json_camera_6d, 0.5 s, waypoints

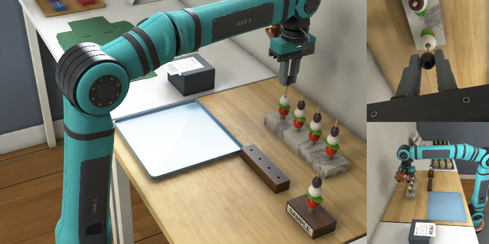R 277 -114 1360, 0 82 57, -90 25 -37, 20. Camera 834, 0 -82 -57
{"arm": {"position": [0.277, -0.114, 1.360], "rotation": [0.446, 0.506, -0.738, -0.895, 0.251, -0.368], "gripper": 0.020}}

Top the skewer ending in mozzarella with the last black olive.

{"arm": {"position": [0.277, -0.081, 1.383], "rotation": [0.446, 0.507, -0.738, -0.895, 0.252, -0.368], "gripper": 0.017}}
